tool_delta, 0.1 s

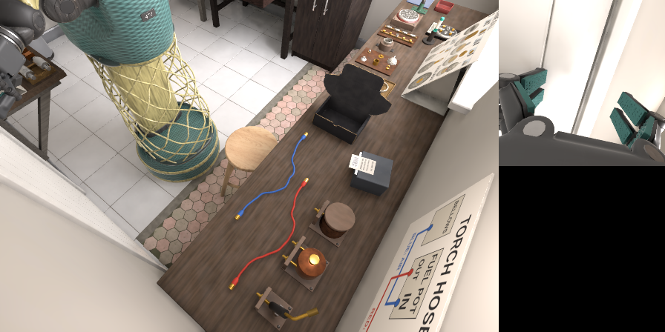R -517 338 321, -13 11 -99, 99 0 -13, 112. Base. Camera 889, -1 86 51, 100 2 0

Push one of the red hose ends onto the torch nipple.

R501505501500500500500 B519501542
